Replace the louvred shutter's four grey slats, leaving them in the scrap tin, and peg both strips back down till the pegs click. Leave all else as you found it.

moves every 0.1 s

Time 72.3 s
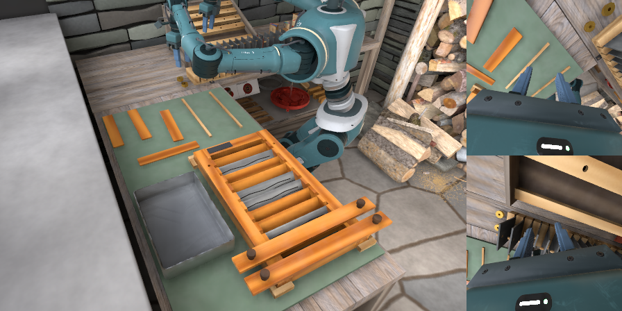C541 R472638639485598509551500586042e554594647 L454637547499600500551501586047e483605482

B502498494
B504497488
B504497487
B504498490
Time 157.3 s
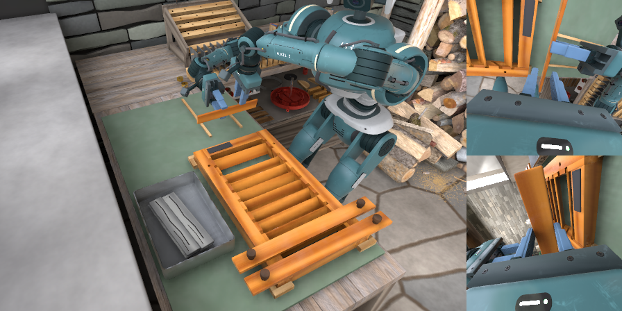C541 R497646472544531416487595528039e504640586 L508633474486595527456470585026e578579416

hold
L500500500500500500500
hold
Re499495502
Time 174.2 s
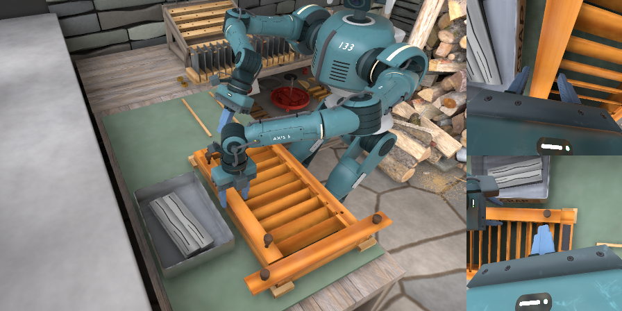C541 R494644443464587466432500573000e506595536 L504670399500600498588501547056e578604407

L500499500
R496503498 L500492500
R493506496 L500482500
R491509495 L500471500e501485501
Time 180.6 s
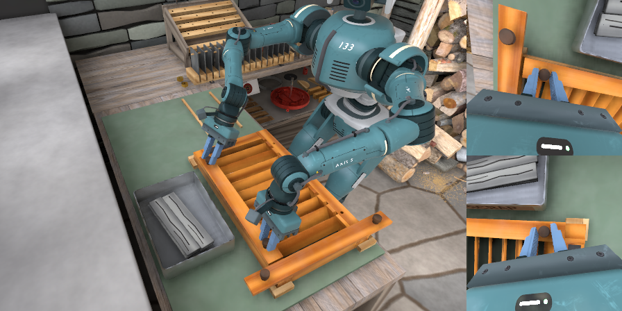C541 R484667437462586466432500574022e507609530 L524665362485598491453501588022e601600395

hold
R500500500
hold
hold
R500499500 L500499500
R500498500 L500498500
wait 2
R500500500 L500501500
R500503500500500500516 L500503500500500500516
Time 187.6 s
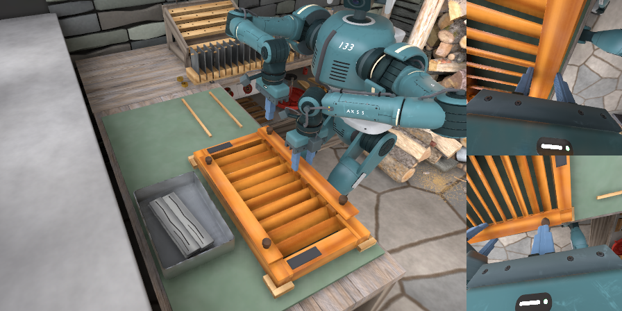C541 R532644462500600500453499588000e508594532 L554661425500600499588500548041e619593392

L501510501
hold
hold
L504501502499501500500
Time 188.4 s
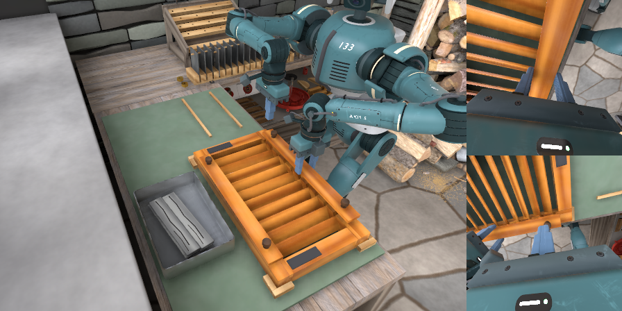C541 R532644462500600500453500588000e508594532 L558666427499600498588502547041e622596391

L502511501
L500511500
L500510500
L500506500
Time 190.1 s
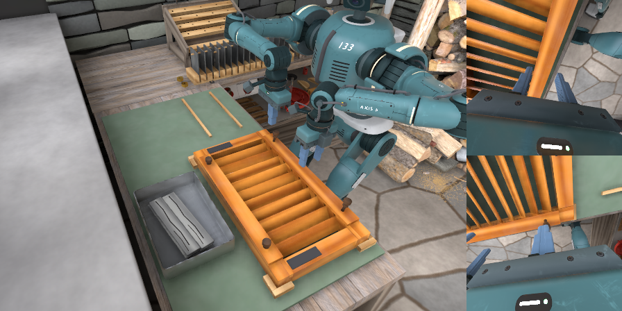C541 R535651464501600500454500589000e507598533 L560655424496600500582504556042e630595391

R503504501 L522490460507467510460
L524493457507465511467
R500500500 L524493455507464511500
L523493456506466510500
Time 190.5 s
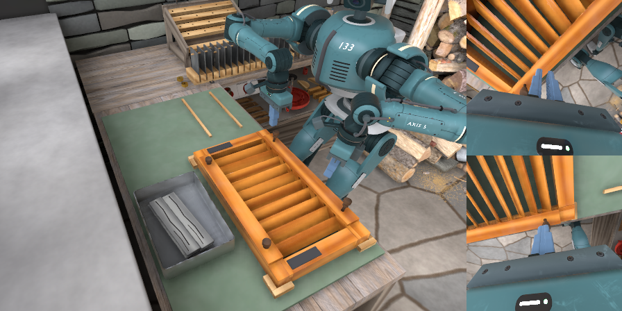C541 R536652465501600500454500589000e506598533 L570652406479598504545506589006e655608395

L521493459506468510500
L518495467505474508500
L513497477503481505500
L507498487501489503500
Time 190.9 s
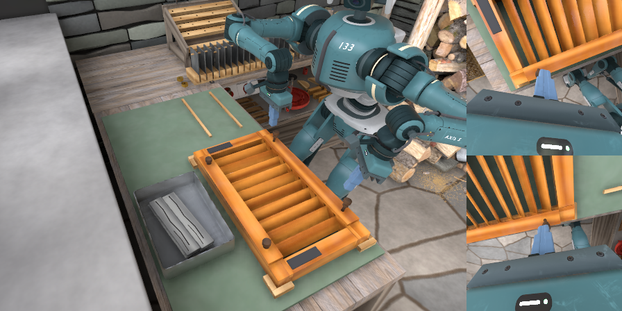C541 R535652465501600500454500589000e506598533 L578650392466594501508502600000e668617402

L502499494
L500500498500499500500
hold
hold
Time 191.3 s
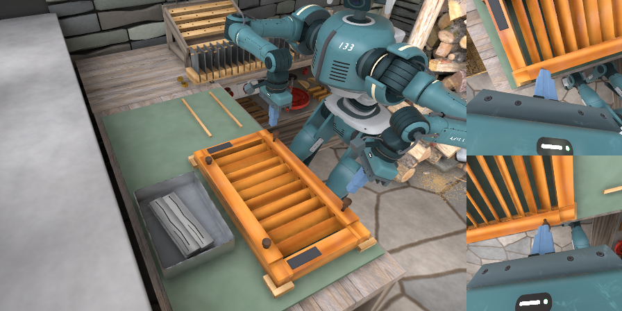C541 R535652465501600500454500589000e506598533 L578649391465594500503501600000e669618402

R503506502 L499507501e498504500
R506512504499500501500 L497514502501500499500
R508516505 L496517501501500499500
R508516504 L498516501
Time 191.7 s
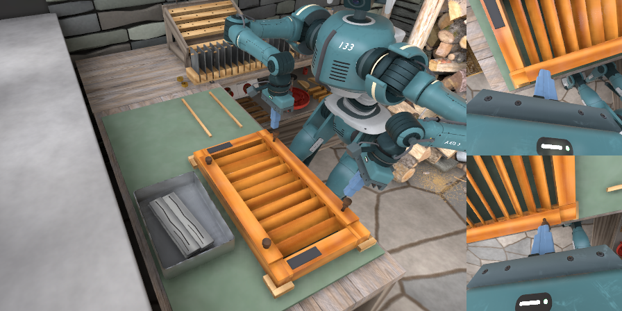C541 R538656466500600500454500589000e506600534 L577654391466594501503500600000e668618402

R505514503 L499514501
R502512501 L499511500
R498509499 L497508499
R496508498 L495507498
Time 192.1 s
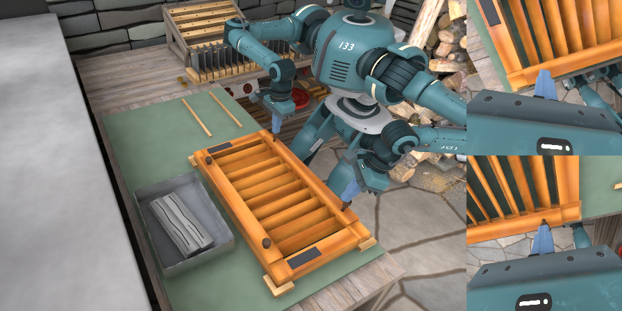C541 R539661466500600499454500589000e506602534 L576658391466594501503501600000e668618402

R497509498 L495509499
R498512499 L497511499
R499513499 L499512500
R499515500 L501516500
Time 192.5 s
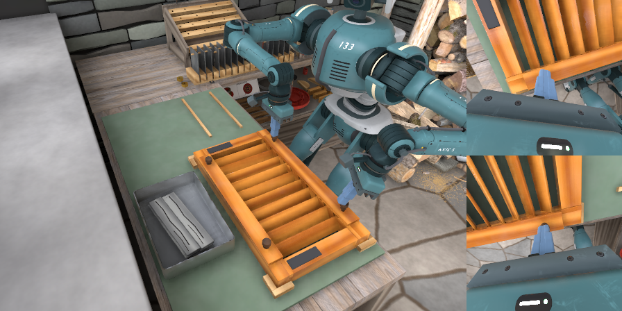C541 R538664466500600499454501589000e505604533 L575661391465594500503501600000e668617401

R499516499 L501519500
R499517500 L501517500
L501517501
hold
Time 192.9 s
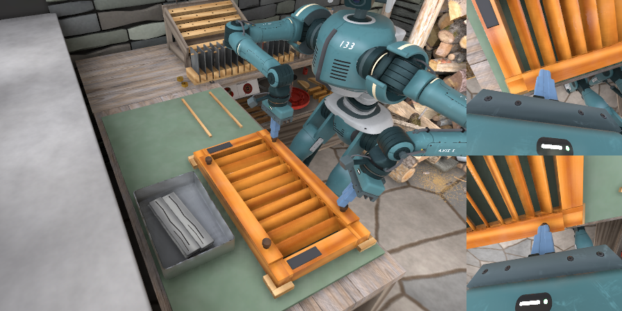C541 R538665466500600498454501589000e505605533 L575663390464593499503502600000e668617402

R499518500 L501517501502500497500
hold
R499517500 L501516501
R500512500 L502511501
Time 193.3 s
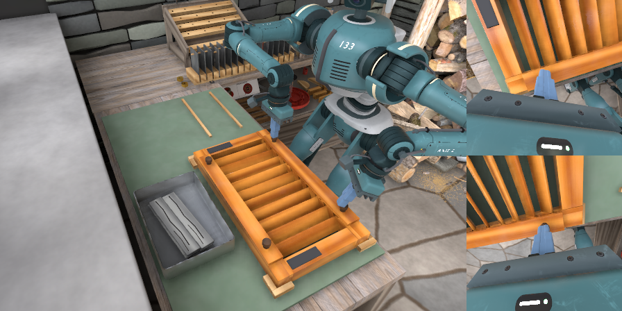C541 R538665466500600498454501589000e505605533 L575663390464593499503503600000e668617401

R500506500 L503505501
R501500501 L503499501
R501495501500500500536 L503495502501500499536
R501494501 L502494501
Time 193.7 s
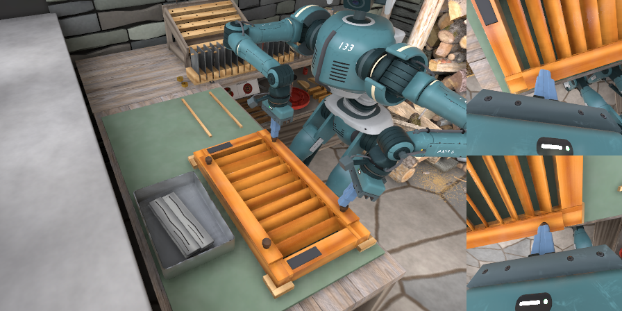C541 R538664466500600500454500589000e505605534 L576662391466594500503501600000e668618402

hold
L500499500
hold
hold
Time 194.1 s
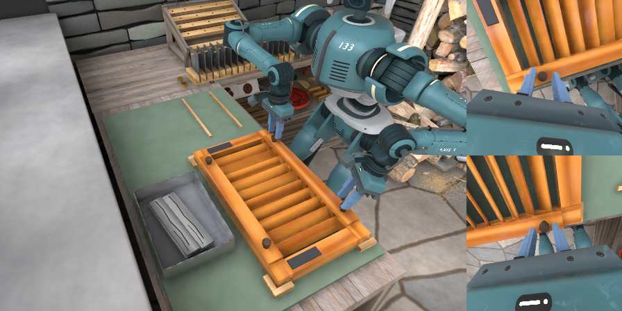C541 R538663466500600499454501589036e505604534 L576661391466594500503501600036e668617402

R500502500 L500501500
R500505500 L502506500
R500509500 L503510500
R500511500 L504513500
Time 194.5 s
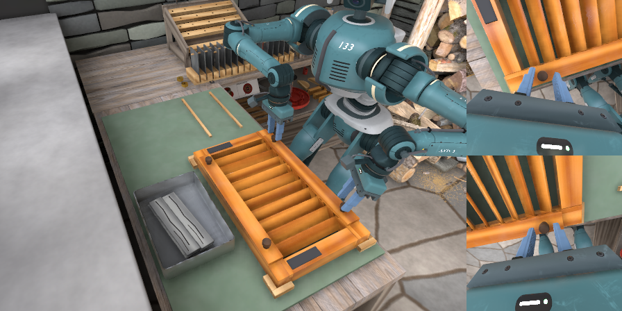C541 R538665466500600499454501589036e505605534 L577663391466594500503501600036e669618402

R500510500 L504512500
R500507500 L503507500e501505502
L501503500
hold
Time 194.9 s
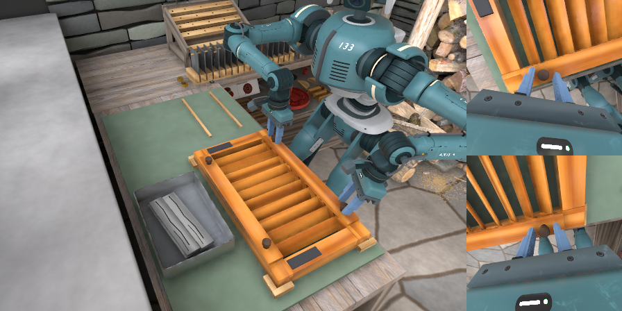C541 R538668466500600499454501589036e505607534 L578666391466594500504501600036e670619403

R500500500500500500464 L500500500500500500464
L500500500
hold
R500500500
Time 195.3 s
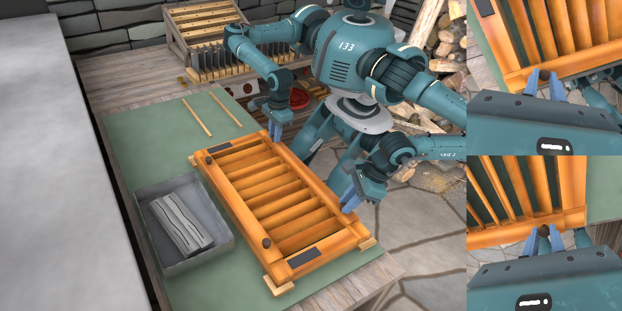C541 R538668466500600499454501589021e505606533 L578666390466594500503501600021e670619403

hold
R500499500 L500500501
R500498500 L500499501
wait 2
R500500500 L500501501
R500503500500500500516 L500503501501500500516
L500504501
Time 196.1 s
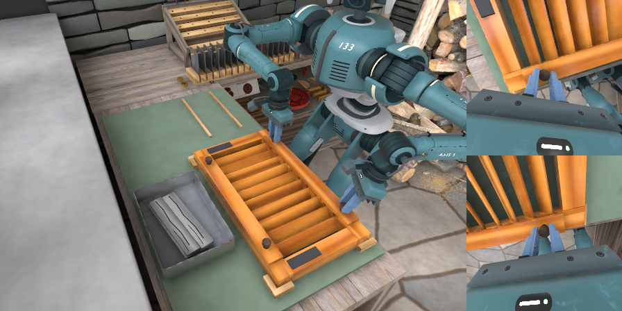C541 R538668466500600499454501589023e505607533 L578666390466594500503501600020e670619403

hold
hold
R500499500 L500499500
R500493500 L500493500
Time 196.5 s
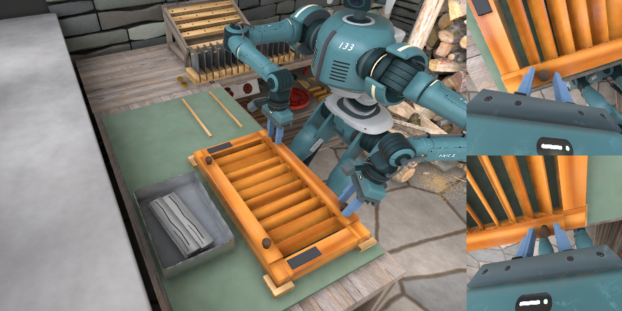C541 R538668466500600500454500589036e505607533 L578667391466594501503500600036e670619403

R500486500 L500485500
R501476501 L500475500
R502467502e502479501 L501467501
R506459504 L505459503
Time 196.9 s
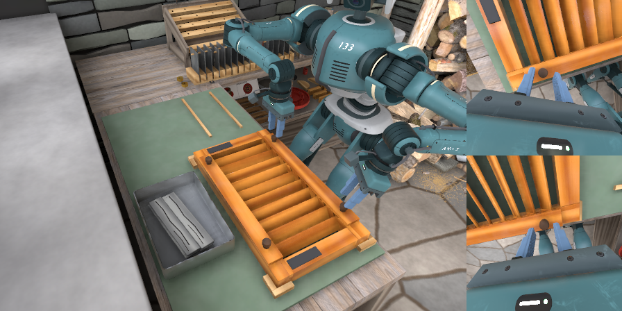C541 R538659466500600499454501589036e506601534 L578657391466594501503500600036e669619403

R510455506 L510455506
R513456507 L512455507
R512460506501500500500 L512459506
R509470505 L509469504
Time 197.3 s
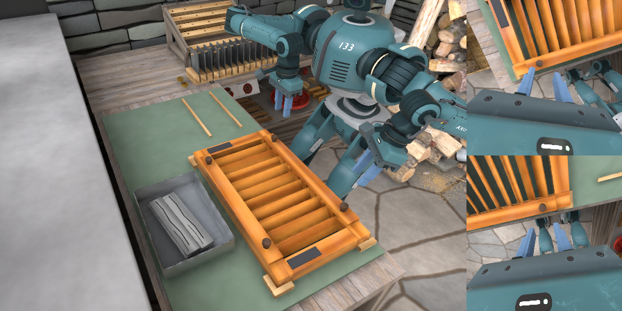C541 R543641469500600500454500589036e507592534 L583639393466594501503500600036e669618402

R506480503 L505480503e494499497
R503491502 L502491501
R501497500
hold
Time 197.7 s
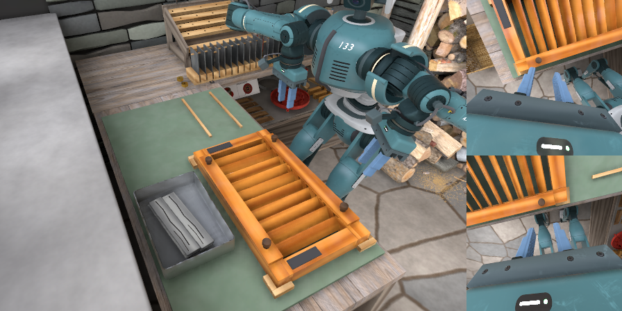C541 R545635470500600500454500589036e508589534 L584633394466594501503500600036e668618401

L500500500
hold
hold
hold
